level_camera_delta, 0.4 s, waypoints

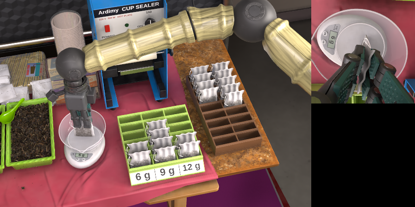R -240 1167 982, -1 100 0, 7 0 100, 9. Base. Camera 1274, -2 74 67, 100 2 0

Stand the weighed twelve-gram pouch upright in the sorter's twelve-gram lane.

R503469500499500499497 B500500500
